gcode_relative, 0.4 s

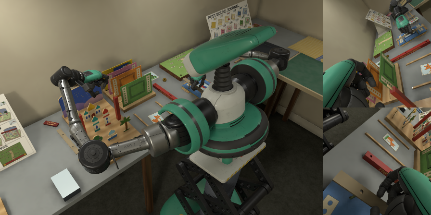R 387 -236 47, 3 0 -100, -1 100 0, 9, tips 18 30 107, 18 63 108, 6 45 63, -10 42 56, -22 42 51. L 477 290 261, 7 -26 -96, -23 94 -26, 17, tips 17 -24 107, 17 -69 108, 6 -43 74, -10 -41 66, -21 -39 60. Base. Camera -374 664 992, 56 -47 -68, -65 -76 0

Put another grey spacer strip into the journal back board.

T1 G91 G1 X-0.3 Y0.2 Z-11.7 A-0.3 B0.7 C0.7 S0.0
T2 G91 G1 X0.0 Y0.0 Z0.0 A0.0 B0.0 C0.0 S17.3
